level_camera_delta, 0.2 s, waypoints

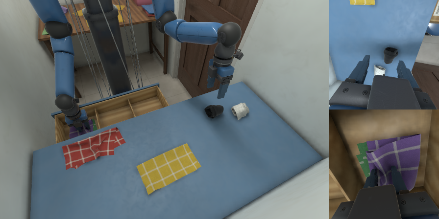R -428 785 462, 0 100 0, -91 0 -41, 36. L 227 486 478, 5 99 -16, -33 16 93, 70. Base. Camera 1444, 2 79 61, 100 -2 0

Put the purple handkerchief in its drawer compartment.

R500505500500500500500 L500500500 B500500500
